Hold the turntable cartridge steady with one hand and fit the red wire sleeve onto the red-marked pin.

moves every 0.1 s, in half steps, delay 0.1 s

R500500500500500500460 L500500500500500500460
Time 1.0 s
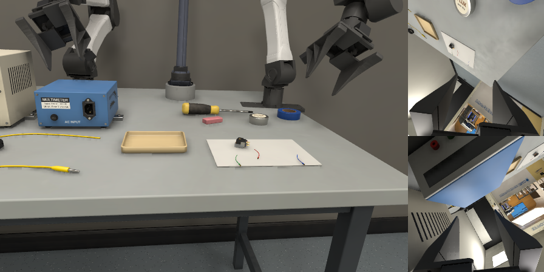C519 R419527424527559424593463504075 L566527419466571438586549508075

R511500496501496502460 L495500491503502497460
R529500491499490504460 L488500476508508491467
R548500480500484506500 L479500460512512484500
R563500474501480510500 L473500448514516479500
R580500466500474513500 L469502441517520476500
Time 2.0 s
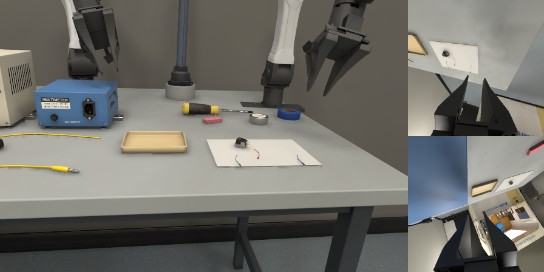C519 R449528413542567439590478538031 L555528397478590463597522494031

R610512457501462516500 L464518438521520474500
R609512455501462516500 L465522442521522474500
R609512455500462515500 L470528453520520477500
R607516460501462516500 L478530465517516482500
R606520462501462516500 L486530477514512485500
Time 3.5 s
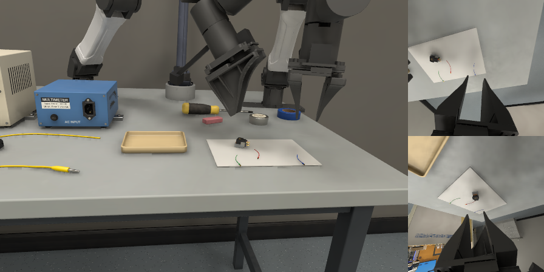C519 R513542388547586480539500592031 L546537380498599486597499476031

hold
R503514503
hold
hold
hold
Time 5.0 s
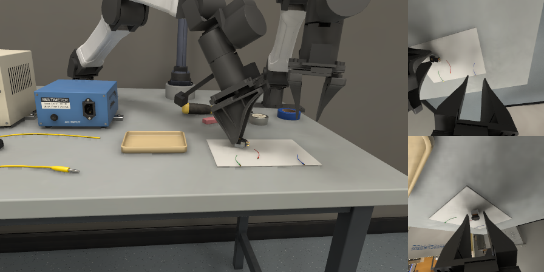C519 R515554387544588484541496591031 L546537380498599486597499476031

hold
R494526508
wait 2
R497516503503500503500
R503508501501500502500
R503502497500502500500
R503496495
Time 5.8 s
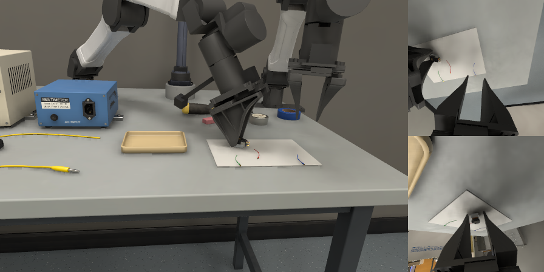C519 R515554387543589485541496591031 L546537380498599486597499476031

R503496495497500499500
R508494498
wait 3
R500500500
hold
hold
R500500500500500500494
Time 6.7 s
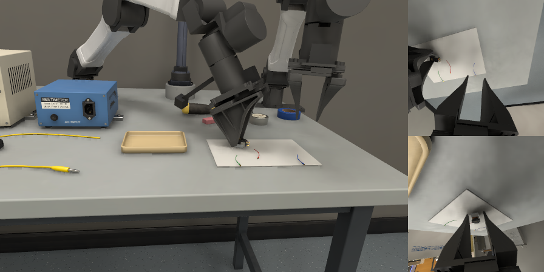C519 R516553387544588484541496591031 L546537380498599486597499476031

hold
R503502503500500500494
hold
R498502501500500500494
hold
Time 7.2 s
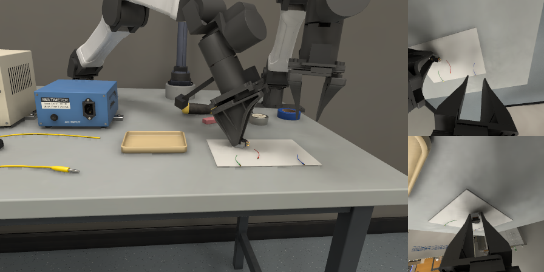C519 R516553386545588483541496591017 L546537380498599486597499475031

R499504504501500502494
hold
R500500500
hold
R501496502
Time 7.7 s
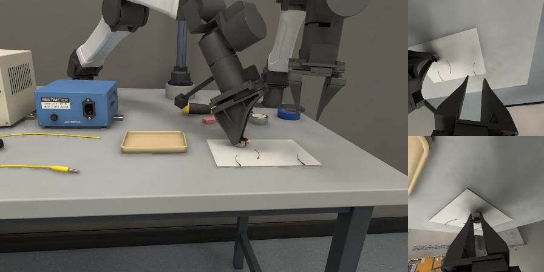C519 R516553387544588483541496591016 L546537380498599486597499475031

R497490505
R494480506502498499500 L491504499499502498481
R492468509505494494500 L477506495
R488454514508490487500 L462508491502502499500
R475446514511488482500 L447510485
R461448516513486481500 L438512484502502499500
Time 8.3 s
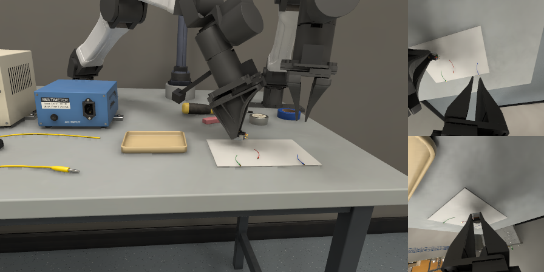C519 R514548388548587488538492592016 L542537379498599486597498474012

R456456520515484481500 L434514485502504499500
R457466522515484483500 L441518487
R463472522514486485500 L452522488502502499500
R469476520511490488500 L468524491
R474474517508494491500 L480524496
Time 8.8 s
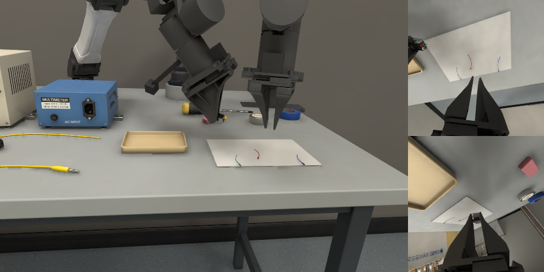C519 R505538392563578505523476594016 L527541375497599487596499472012

R482476510 L489520499
hold
R496488501499498498500
hold
hold
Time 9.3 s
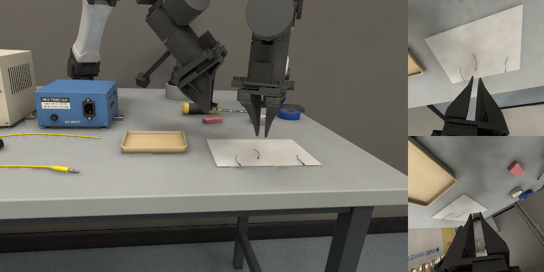C519 R501537394564576509520472594016 L525544374497599487596499472012

hold
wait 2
R505484494
hold
hold
L499518503510500497500
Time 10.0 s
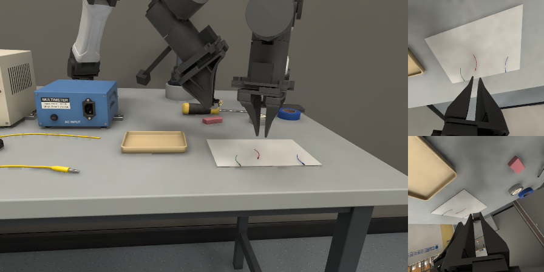C519 R501537395564576509520472594016 L525544374497599487596499472012

L499530504515498495500
L499540504517498495500
L499540504513498496500
L501532502510498497500
L500522500
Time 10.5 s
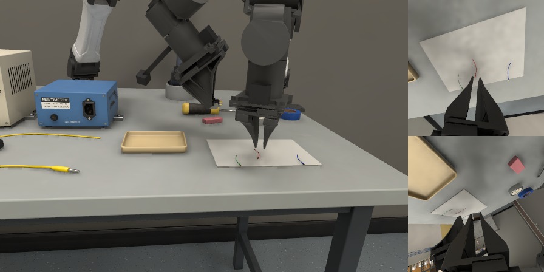C519 R501537395564576509520472594016 L525550375500600497596499473012

hold
L496506501
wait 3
L501506502
hold
L499506503502500499500
hold
hold
L498506501504502499500
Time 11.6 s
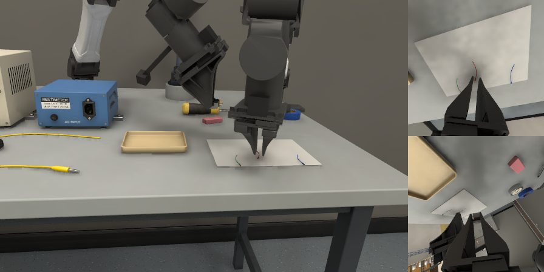C519 R501537395564576509520472594016 L525553375500600499596499474012

L498510501
L501514502506502498500
L499514503
L499516503504500499500
L499518503
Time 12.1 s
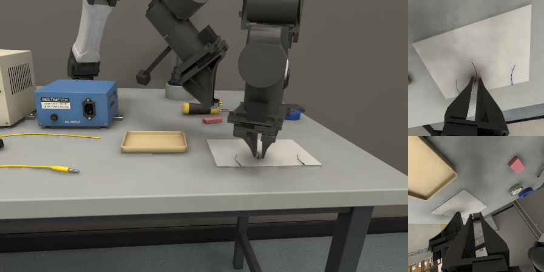C519 R501537395564576509520472594016 L525554375501600501596499473012

L499518503
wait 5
L499520503504500499497
hold
L496518501504500499497
hold
L498518501502500499497
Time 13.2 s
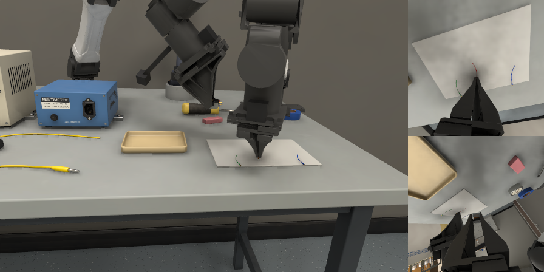C519 R501537395564576509520472594016 L525554375502600502596499473002

hold
L499518503
L499506503502500499506
L497490505
L500480506500500500500
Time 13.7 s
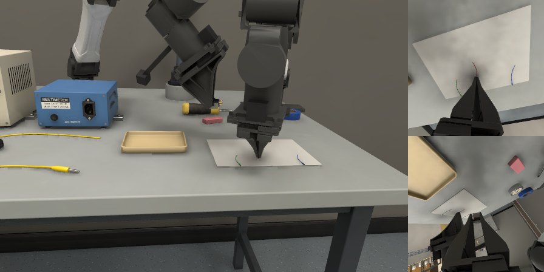C519 R501537395564576509520472594016 L525553376502600502596499473001

L501476508
L499478511
L501480508
hold
L500490500
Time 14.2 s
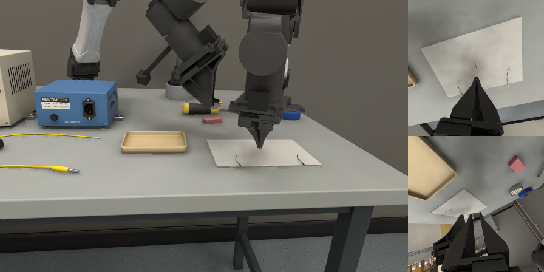C519 R501537395564576509520472594016 L526550378502600502596499472002

hold
hold
L510486499490510495500
L523480501480520490500
L532476507476526484500
L531476511474528485500
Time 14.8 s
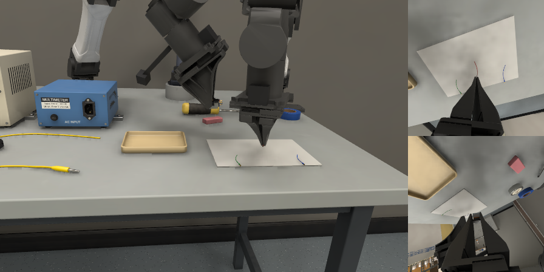C519 R501537395564576509520472594016 L528548378505600496594494467002

L530478516476528484500
L529478520476526484500
L526478521476526483500
L523478526476528483500
L519476526476528483500
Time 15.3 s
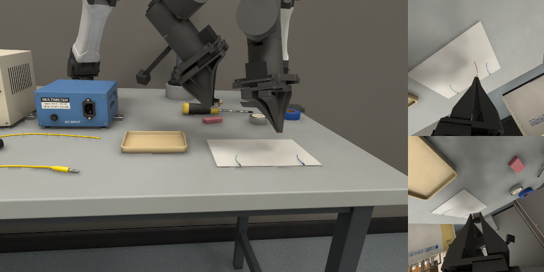C519 R501537395564576509520472594016 L535543382515595473582473450002

L517476526476526484500
L515476527476526484500
L513476529476528483500
L510478531476528483500
L508478531476526483500
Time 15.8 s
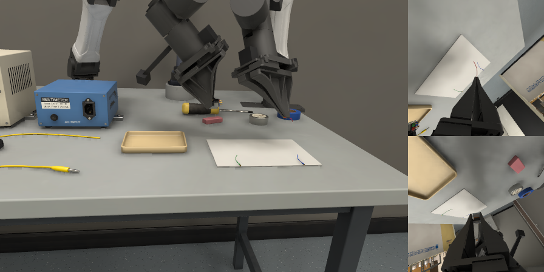C519 R501537395564576509520472594016 L539537388519585450564451440002

L504478532476526483500
L500476532476528483500
L493476532478528484500
L488478529476526484500
L482480529476526483500
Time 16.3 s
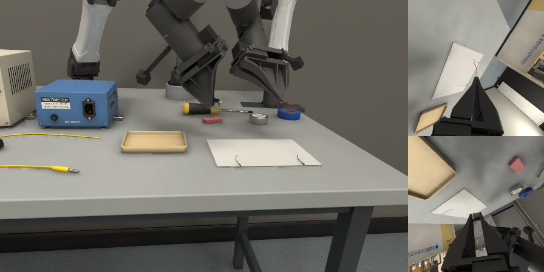C519 R501537395564576509520472594016 L539531396516570430541431440002

L479482528476526483500
L474482523476528483500
L469484520476528484500
L463488516476528484500
L462490512476526483500
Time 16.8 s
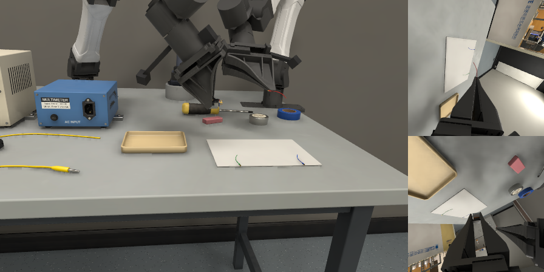C519 R501537395564576509520472594016 L533527402506552415517416449002

L463492510476526483500
L463492508476528483500
L460496506476528484500
L459496504476526484500
L465500503484518488500
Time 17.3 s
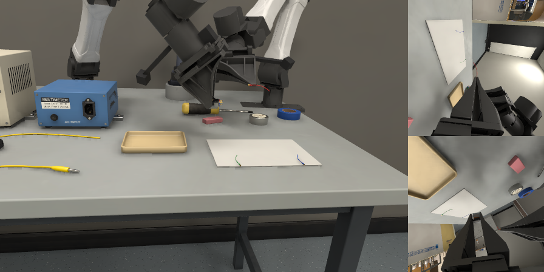C519 R501537395564576509520472594016 L524525404491534406494406467002

L473500500492510494500
L484500501
L492500501497502499500
hold
hold
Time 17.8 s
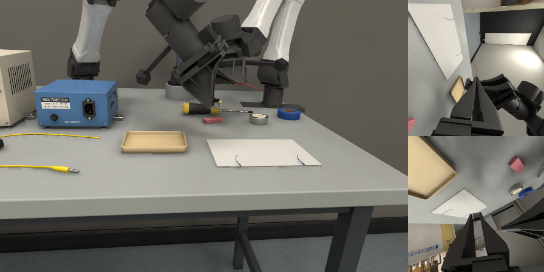C519 R501537395564576509520472594016 L518525405484527405487404475002

L501502502
hold
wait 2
L493508479500498500500
L487514460500496500500
L481516454
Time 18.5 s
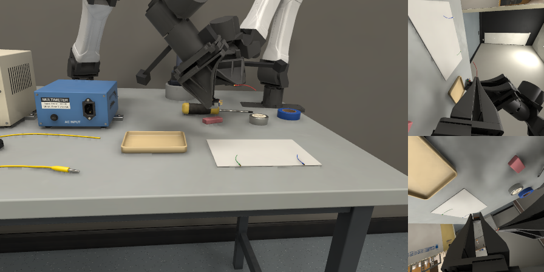C519 R501537395564576509520472594016 L517527401485527405487404475002

L481512460498496501500
L482512468
L484512476501498502500
L490508482
L494504489500498500500
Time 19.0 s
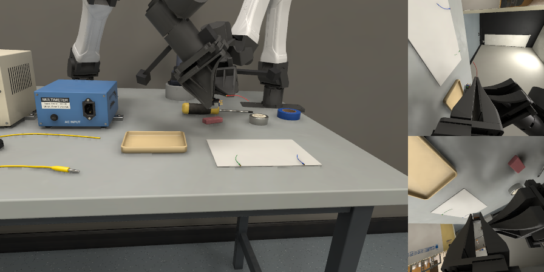C519 R501537395564576509520472594016 L513529394487527404488404475002

hold
L501502496
hold
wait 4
L497504505
L497510511
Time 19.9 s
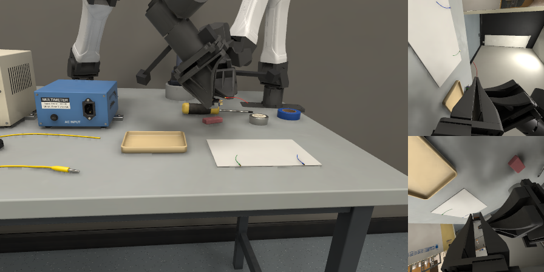C519 R501537395564576509520472594016 L513530393488527404488404475002

L501510510
L501508508
hold
hold
L501504502
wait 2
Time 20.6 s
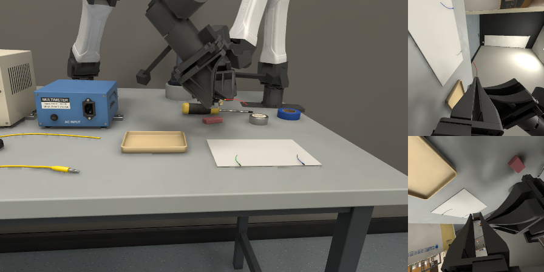C519 R501537395564576509520472594016 L512532395488526404488404475002

hold
hold
L500502500
hold
L496502501
hold
hold
L499502498
hold
L496500501500502500500
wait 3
L496500499
L494500500501502502500
L494500500501504502500
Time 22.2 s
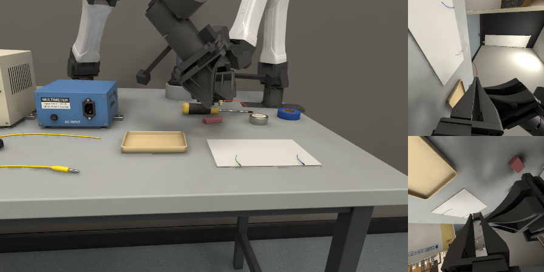C519 R501537395564576509520472594016 L512532395487527404488404475002

L492498501
L490500503500504500500
L492500502
L490498503
L486498502
R511484494496498493500 L480500502501504502500
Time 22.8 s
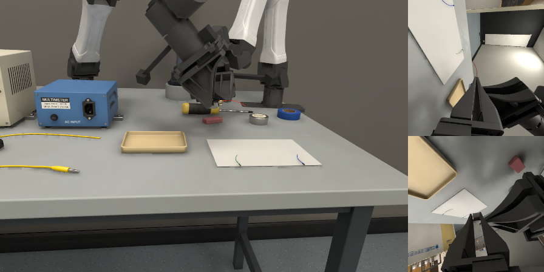C519 R501537395564576509520472594016 L511532395486527405488404475002

R517478493495498491500 L473498502501508504500
R520474490493498490500 L470498503501512504500
R526472490491496486500 L464502505501516504500
R531470490491494484500 L458504507504518505500
R537466490488494483500 L452504507504522505500
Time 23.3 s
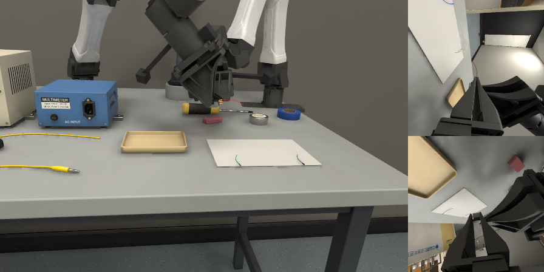C519 R501536395564576509520472594016 L510532395486527405488404475002

R543462491487494479500 L448506508504524505500
R547460489486492477500 L442506510506526505500
R549458489 L442506510
L442506510504526507500
L444506509504526507500
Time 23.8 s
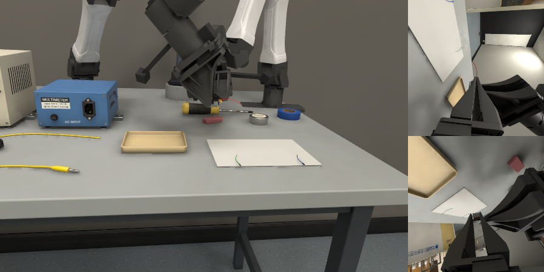C519 R501536395564576509519472594016 L509531396485527405488404475002

R551458488
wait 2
R555454489483490474500 L438506511504530507500
R559450488483490472500 L432506511506532506500
R561452487 L432508511
R557454488 L434508510
R544462488487492479500 L452506507504524505500
R530474488491496484500 L470506503503514503500
R518484490493498492500 L488506502503508501500
R505494490496500495500 L502504499502500499500
R501498491497502497500 L506504498502498499500
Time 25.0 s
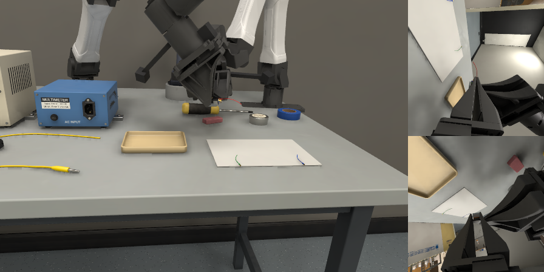C519 R501536395564576509520472594016 L509531396485526405488404475002

R503498497499500498500 L506506500
R501498496 L504504501501500497500
hold
R501498497
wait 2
R503496495497500497500 L501504502502500499500
R507494496 L498504501502502499510
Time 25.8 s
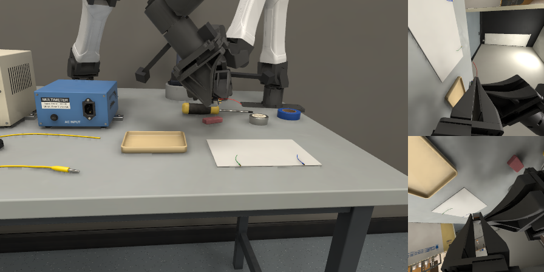C519 R501536395564576509520472594016 L510531395486527405488404475002

L502504499500500500506
L501506502
L502500499
L501498497
L500498506
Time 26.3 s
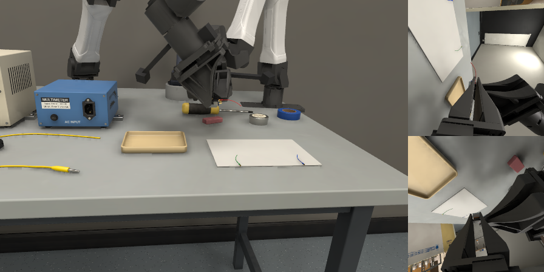C519 R501536395564576509520472594016 L510531395486526405488404475005

L502498514
L510494526
L512490538
L512488544
L513490540
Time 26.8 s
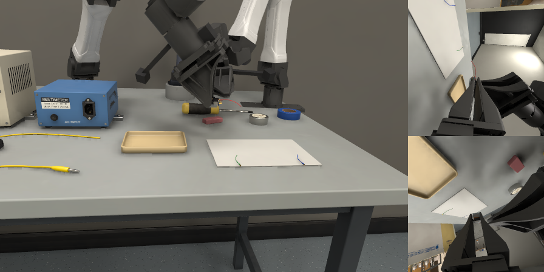C519 R501536395564576509520472594016 L511530401486527405488404475005

L510496526
L506498511
hold
L501500502
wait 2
R517496488492504501500 L514498506506496506526
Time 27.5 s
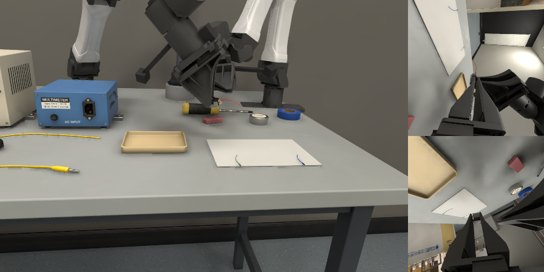C519 R501536395564576509520472594016 L513529405486527405488404475005

R530504482487506506500 L530496507514490512500
R538518475483510514500 L542492508518486517500
R543534476483514518500 L549492503521482519500
R543548478483516520500 L556492503524482522500
R540552481481516521500 L556490503524482522500
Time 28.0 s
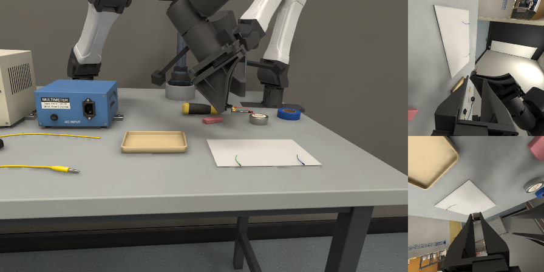C519 R508540390556583495530485594016 L521528406492538408502408461031

R534550481483514518500 L555488501524480522500
R526542483484512516500 L554490500524480522500
R521534487487508511500 L556488499524480522500
R514524491492506507500 L554488500524482522500
R507522496 L550488499521482521500
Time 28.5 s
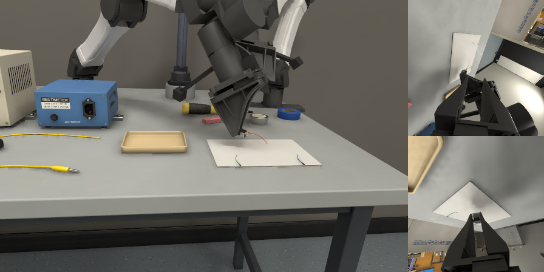C519 R515550387543588480540502592016 L535526406497555417526420446031

R503518497 L546490500519484519500
R503516501 L540490500515488514500
R503514501 L529490499510492512500
R499520503501500504500 L516492499
R497522505
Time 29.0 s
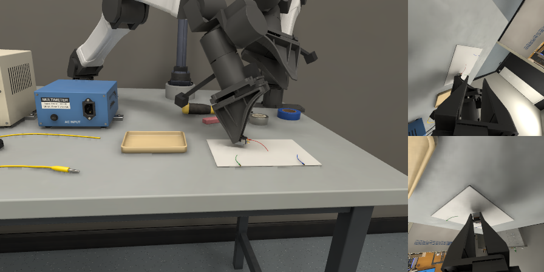C519 R515553386542588479541503591016 L545524406498566425541432439031

R494514502
hold
hold
R497512503503500503515
hold
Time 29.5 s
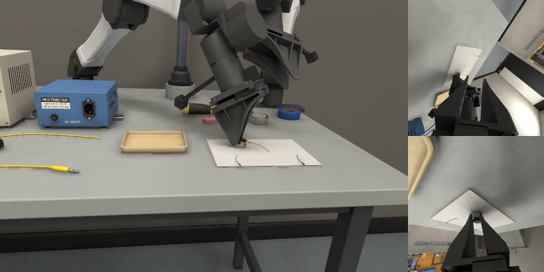C519 R515554386542588479541503591018 L545524406498566425541432439031

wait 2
R497508505
R497496505501500502500
R495480504500500500500
R490462507
R486446515499500498500
